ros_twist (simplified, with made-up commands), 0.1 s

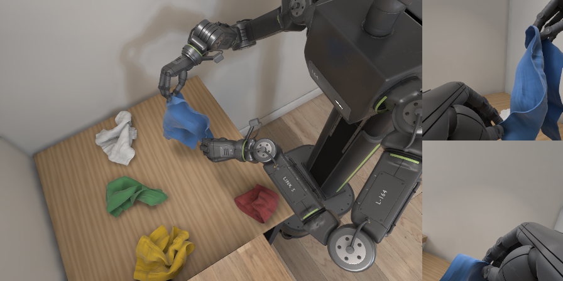R 529 -167 1155, 46 47 -76, 85 2 53, 0, tips 14 38 102, 19 49 106, 5 48 105, -11 43 103, -24 44 92. L 474 -59 1027, 19 -75 -63, -95 1 -30, 0, tips 14 -38 102, 18 -49 106, 3 -45 104, -11 -42 102, -23 -44 92. Base. Camera 567 368 1802, -11 -48 -87, -92 38 -9

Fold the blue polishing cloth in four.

right_twist: {linear: {x: -0.007, y: -0.006, z: -0.024}, angular: {x: 0.07, y: 0.07, z: 0.12}}
right_gripper: {position: 0.000}
right_thumb: {thumb_x: 0.000, thumb_y: 0.000, thumb_z: 0.000}
right_index: {index_x: 0.000, index_y: 0.000, index_z: 0.000}
right_middle: {middle_x: 0.000, middle_y: 0.000, middle_z: 0.000}
right_ring: {ring_x: 0.000, ring_y: 0.000, ring_z: 0.000}
right_little: {little_x: 0.000, little_y: 0.000, little_z: 0.000}
left_twist: {linear: {x: 0.017, y: 0.066, z: 0.056}, angular: {x: 0.36, y: -0.09, z: 0.13}}
left_gripper: {position: 0.000}
left_thumb: {thumb_x: 0.000, thumb_y: 0.000, thumb_z: 0.000}
left_index: {index_x: 0.000, index_y: 0.000, index_z: 0.000}
left_middle: {middle_x: 0.000, middle_y: 0.000, middle_z: 0.000}
left_ring: {ring_x: 0.000, ring_y: 0.000, ring_z: 0.000}
left_little: {little_x: 0.000, little_y: 0.000, little_z: 0.000}
cmd_vel: {linear: {x: 0.000, y: 0.000}, angular: {z: 0.00}}
